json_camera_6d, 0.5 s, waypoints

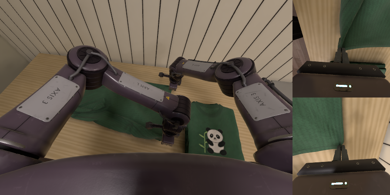R 183 -77 881, 6 29 96, 20 -94 27, 2. L 97 198 616, 0 53 85, 20 -83 52, 2. Base. Head 0 58. Camera 734, 0 -53 -85
{"right": {"position": [0.183, -0.077, 0.881], "rotation": [-0.978, -0.174, 0.113, 0.199, -0.942, 0.269], "gripper": 0.002}, "left": {"position": [0.097, 0.198, 0.616], "rotation": [-0.980, -0.173, 0.102, 0.201, -0.832, 0.516], "gripper": 0.002}, "base": [0.000, 0.000, 0.000], "head": [-0.003, 1.012]}

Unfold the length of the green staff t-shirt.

{"right": {"position": [0.182, -0.076, 0.882], "rotation": [-0.980, -0.169, 0.103, 0.191, -0.942, 0.277], "gripper": 0.001}, "left": {"position": [0.101, 0.213, 0.637], "rotation": [-0.978, -0.176, 0.114, 0.210, -0.833, 0.511], "gripper": 0.000}, "base": [0.000, 0.000, 0.000], "head": [-0.005, 1.011]}
